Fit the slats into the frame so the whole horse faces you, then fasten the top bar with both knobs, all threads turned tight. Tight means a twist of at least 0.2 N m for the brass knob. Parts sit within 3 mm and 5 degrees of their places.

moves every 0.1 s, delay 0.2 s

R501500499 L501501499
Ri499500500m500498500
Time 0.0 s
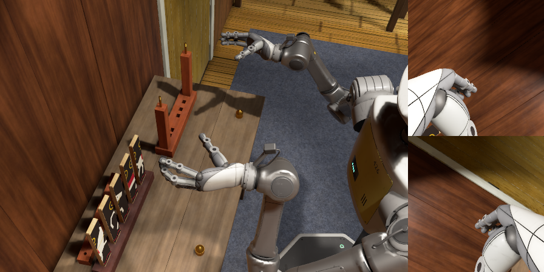C551 R522728535406493466465507594103t509490633i525612635m507613635r489613631e635796526 L487692396431498572572500569104t509510633i525388635m507387635r489387631e540775342

Ri497500500m499479498r500489501
Ri494500500m498453484r499455493 L502500498
Ri493500499m500443458r499437468
Rm501460455r500448443
Rm502484469r500477451
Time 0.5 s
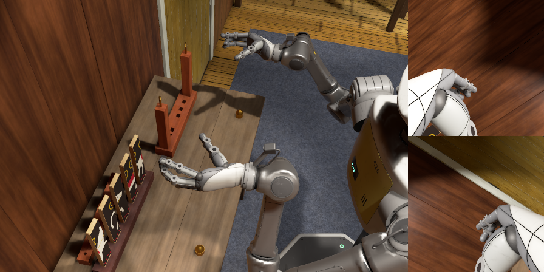C551 R522728535406493466465508593087t509490633i520612635m505575625r488580629e635796526 L487692396431498572572500569104t509510633i525388635m507387635r489387631e540775342

Rm501496488r501496478
Rm500499493r502500493
Rm500500495r501501497
B502501497
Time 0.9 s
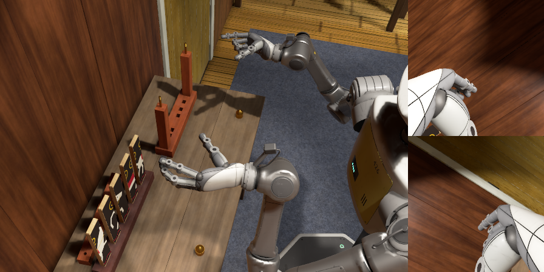C551 R522728535406493466465508593073t509490633i517612634m507547585r489543575e635796526 L487692396431498572572500569104t509510633i525388635m507387635r489387631e540775342

B508505486
B518511470
B528517454
B536521442
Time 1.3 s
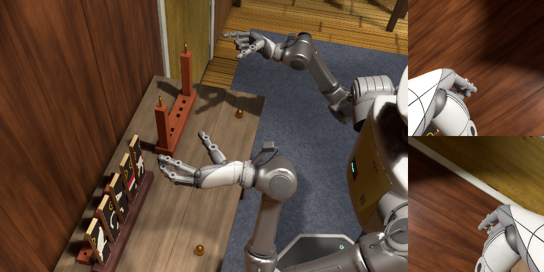C551 R524728537405493468468508594073t509490633i517612634m507547581r489544572e636796525 L486692399433498574574501567104t509510633i525388635m507387635r489387631e538775342

B541524434
B543525429
B542524430
B539522436
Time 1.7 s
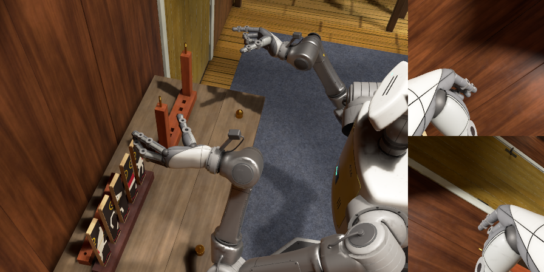C551 R531728546401493485485508599073t509490633i517612634m507547581r489544572e640796516 L469693417447498585585500553104t509510633i525388635m507387635r489387631e515775351

B533519446
L502500499 B524515459
B514509476
hold
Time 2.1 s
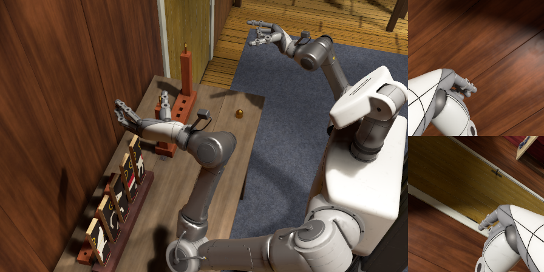C551 R541728555400494503502508600073t509490633i517612634m507547581r489544572e644796505 L458693439463498593593500537104t509510633i525388635m507387635r489387631e489774367

hold
hold
hold
hold
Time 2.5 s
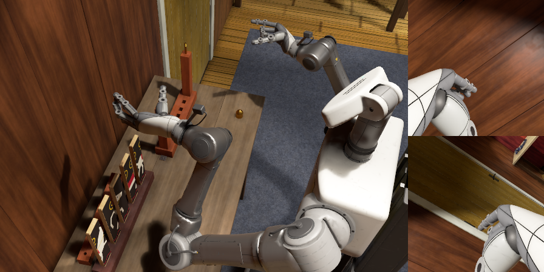C551 R544728556400493506505508600073t509490633i517612634m507547581r489544572e644796503 L458692442465498594594500535104t509510633i525388635m507387635r489387631e484774371

hold
hold
hold
hold
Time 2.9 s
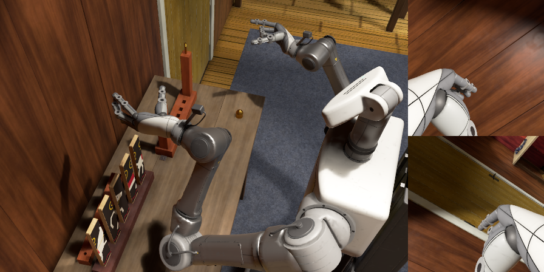C551 R543728556400493505505508600073t509490633i517612634m507547581r489544572e644796503 L457693442465498594594500535104t509510633i525388635m507387635r489387631e484775371

hold
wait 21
R501499498 L501499498
R501494498e498493503 L501494498e499492501
R501486499e498484503 L501486498e499484501
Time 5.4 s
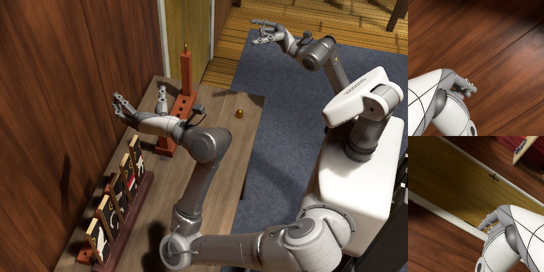C551 R543728556400493505505508600073t509490633i517612634m507547581r489544572e644796503 L457692442465498594594500535104t509510633i525388635m507387635r489387631e484775371

R501478499e498477505 L501479498e498476502
R501473498e497475508 L501474498e497472504
R500475498e497476506 L500476499e497473503
R500478499e498477504 L500479499e499476502
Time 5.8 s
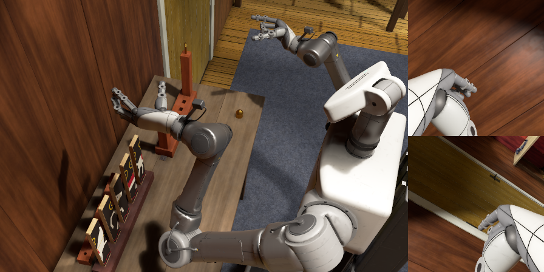C551 R544722556400493505505508600073t509490633i517612634m507547581r489544572e644791503 L457687442465498594594500535104t509510633i525388635m507387635r489387631e484769372

R501480499e498478502 L501481498e499478501
R501482498e499479500 L501482498e500479500
R501488498e500483497 L501488498e501485497
hold
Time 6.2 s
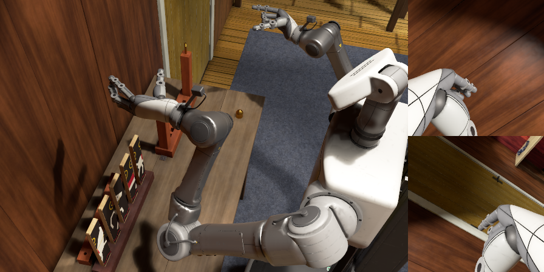C551 R543712556400493505505508600073t509490633i517612634m507547581r489544572e644781504 L457677442465498594594500535104t509510633i525388635m507387635r489387631e484759372

hold
hold
hold
hold
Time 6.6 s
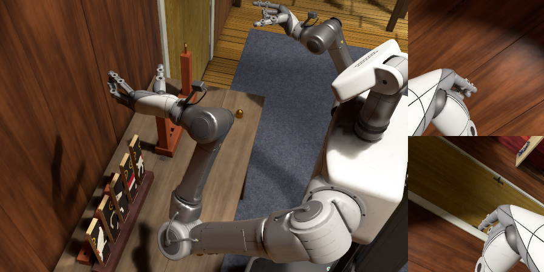C551 R544709556400493506505508600073t509490633i517612634m507547581r489544572e644777503 L457674442465498594594500535104t509510633i525388635m507387635r489387631e484756371

hold
L497503490499501499500
L492506480498503498500
L486510468496506497500e494503468
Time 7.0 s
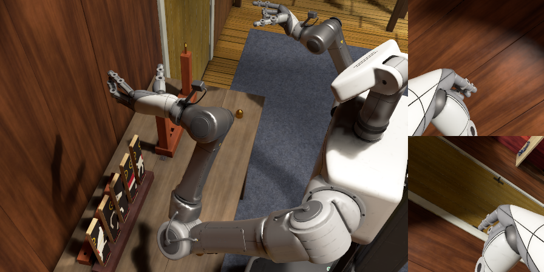C551 R544709556400493505505508600073t509490633i517612634m507547581r489544572e644777503 L457674442465498594594500535104t509510633i525388635m507387635r489387631e484756371

L481513459495507496500e494503457
L478515453494508495500e496503450
L477516450493508495500e498501446
L477515449493509495500e500499444
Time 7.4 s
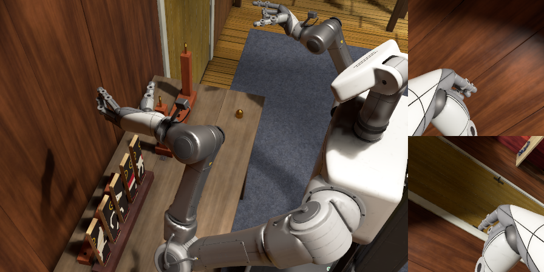C551 R543709556400493505505508600073t509490633i517612634m507547581r489544572e644777503 L450678429473506596596497527104t509510633i525388635m507387635r489387631e483758359

L477516450493509494500
L477516450493508494500
L477516450493508495500
L477516450493509495500
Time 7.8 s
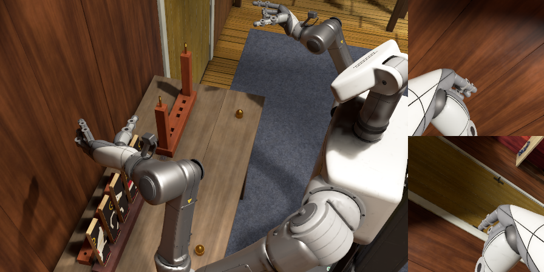C551 R544709556400493505505508600073t509490633i517612634m507547581r489544572e644777503 L441685408487517598599491514104t509510633i525388635m507387635r489387631e484759335

L477516450493509495500
L477516450493508495500
L477516451493508494500
L477516452493509494500e501482473
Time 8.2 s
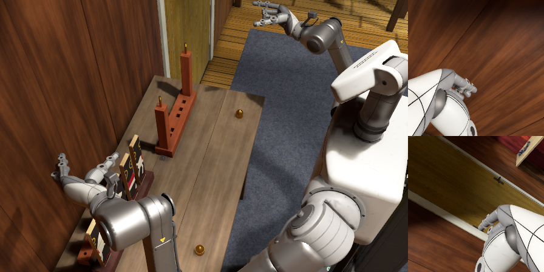C551 R543709556400493505505507600073t509490633i517612634m507547581r489544572e644777503 L432692387502527596599485503104t509510633i525388635m507387635r489387631e488757315

L477516452493509495500e499480478
L478515455493508495500e498479480
L481514459493507496500e496478483
L486511469495505497500
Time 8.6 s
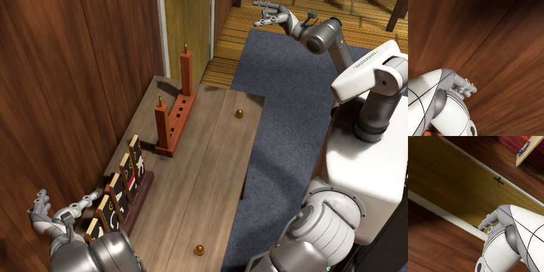C551 R543709555400493505505507600073t509490633i517612634m507547581r489544572e644777503 L422699366517535592597477491104t509510633i525388635m507387635r489387631e490750303

L491507479497503498500
L496504490498501499500
hold
hold
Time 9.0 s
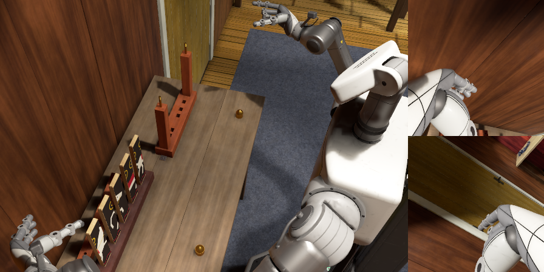C551 R543709555400493505505507600073t509490633i517612634m507547581r489544572e644777503 L417703354525539588595472486104t509510633i525388635m507387635r489387631e489744298

L502500500
hold
hold
hold
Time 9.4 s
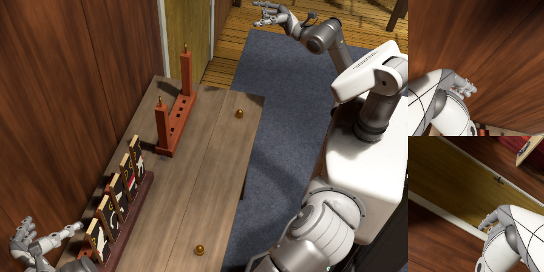C551 R543709555400493505505507600073t509490633i517612634m507547581r489544572e644777503 L417703354525540588595471486104t509510633i525388635m507387635r489387631e489743297

L502501500
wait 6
R500501499500499501500
R495500496498497502500
R489498490496495505500e492500506
R482496484494491508500e489500507
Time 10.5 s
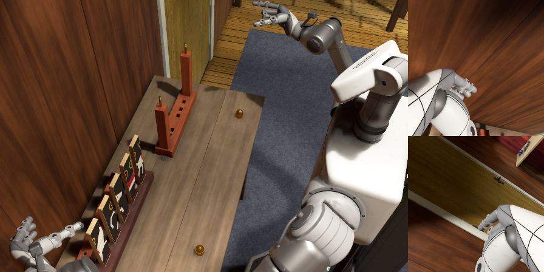C551 R543709555400493505504508600073t509490633i517612634m507547581r489544572e644777503 L417704354525540588595471487104t509510633i525388635m507387635r489387631e489743297

R475494478492487511500e485500508
R469491472489483513500e481500510
R466489466485480515500e478500512
R464486461482477517500e475500513
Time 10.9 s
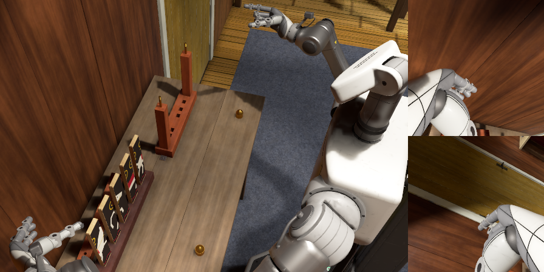C551 R535707549402482494491516598073t509490633i517612634m507547581r489544572e640778504 L417704354525540588595471487104t509510633i525388635m507387635r489387631e489743297

R463483456478474518500e471500513
R463481452474471518500e468499514
R465479449470468518500e465498514
R466479448466466516500e463496515
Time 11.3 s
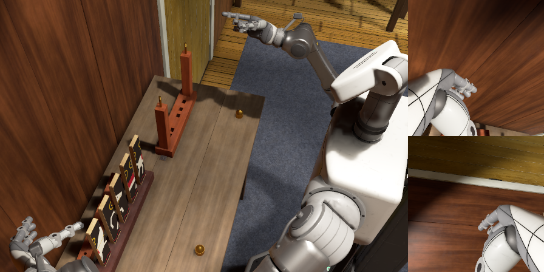C551 R520699532415456472455533583073t509490633i517612634m507547581r489544572e630779508 L417704354525540588595471487104t509510633i525388635m507387635r489387631e489743297

R467479449463464514500e461494515
R467480450459463511500e458492515
R467484452457462506500e456490514
R464489453455460501500e455488513
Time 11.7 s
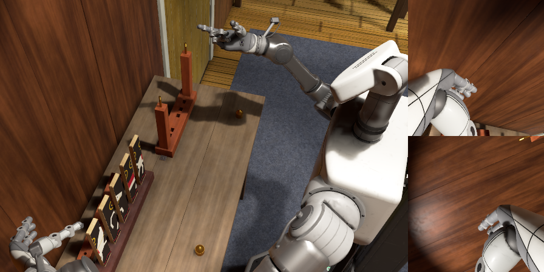C551 R507689510445423468417547531073t509490633i517612634m507547581r489544572e615778513 L417704354525540588595471487104t509510633i525388635m507387635r489387631e489743297

R460496456453461496500e455485512
R456503457451462491500e453483511
R451508456448462486500e450480510
R443512458443462480500e444475508
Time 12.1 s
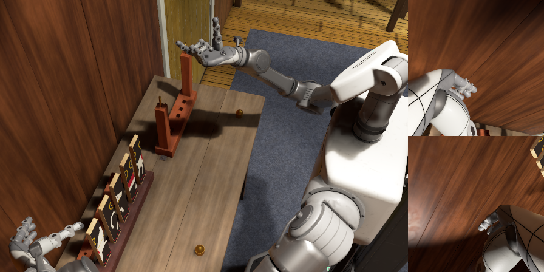C551 R491683492457410499420538453073t509490633i517612634m507547581r489544572e597774517 L417704354525540588595471487104t509510633i525388635m507387635r489387631e489743297

R435512461438464476500e437470505
R432513463437469472500e433466500
R434513461439475469500e433461496
R438517457444480467500e436458491
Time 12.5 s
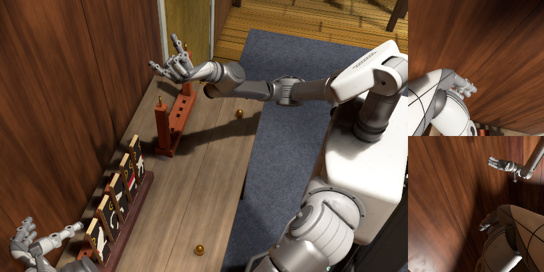C551 R466688476427440534465490407073t509490633i517612634m507547581r489544572e574767518 L417704354525540588595471487104t509510633i525388635m507387635r489387631e489743297

R445522450449485465500e439456486
R454527444453489463500e442454482
R464533440460494462500e447452479
R475537439467499461500e451450477
